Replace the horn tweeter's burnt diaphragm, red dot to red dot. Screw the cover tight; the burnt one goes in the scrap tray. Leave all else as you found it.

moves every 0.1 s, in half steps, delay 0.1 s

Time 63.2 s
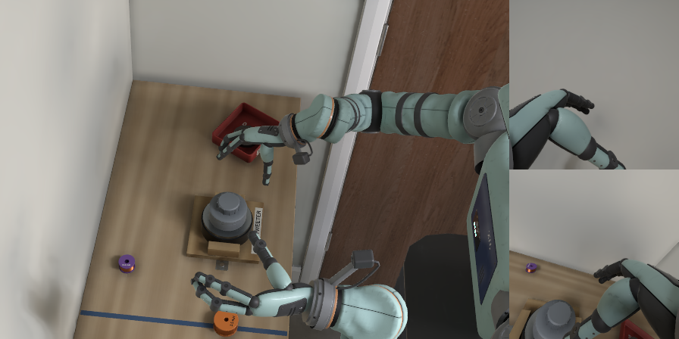C552 R520811497469592475413483547081t513490603i518589604m504590605e588820546 L509727391428486568567508573081t513510603i518411604m503411605e560806357

R514478510
hold
hold
hold
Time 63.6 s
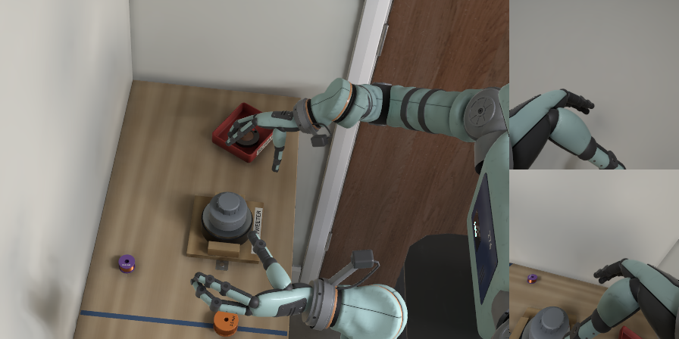C552 R523806500464589471413480544081t513490603i518589604m504590605e592819550 L509727391428486568567508573081t513510603i518411604m503411605e560806357

hold
hold
hold
hold
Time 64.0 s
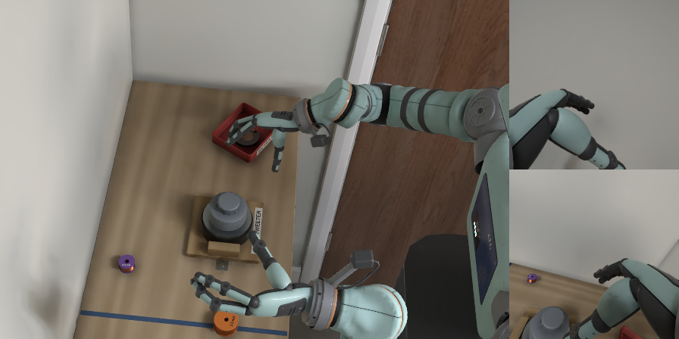C552 R523806500465589471413480544081t513490603i518589604m504590605e592819550 L509727391428486568567508573081t513510603i518411604m503411605e560806357

hold
hold
hold
hold
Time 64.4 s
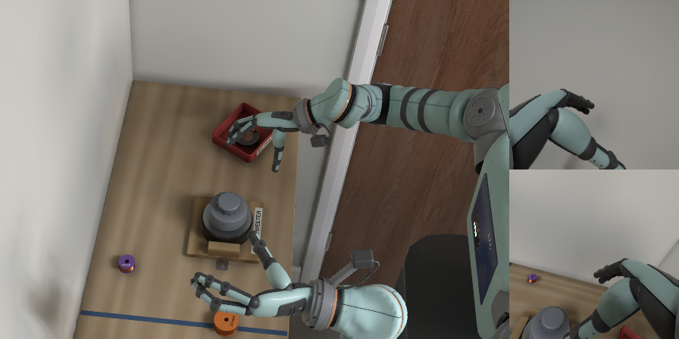C552 R523806500465589471413480544081t513490603i518589604m504590605e592819550 L509727391428486568567508573081t513510603i518411604m503411605e560806357

done
